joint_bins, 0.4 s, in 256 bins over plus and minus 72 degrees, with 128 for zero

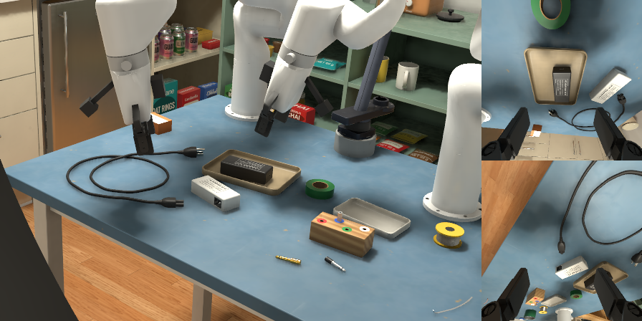R joints 33 36 -12 80 19 72 52, 594 -42 927, -17 13 -98, -59 -81 0, 89. L joints 160 38 -112 147 58 48 121, 312 18 924, 10 -24 -97, 92 40 0, 89. Camera 1353 1056 1483, -62 -67 -41, -75 65 7

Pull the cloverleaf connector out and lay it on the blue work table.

done
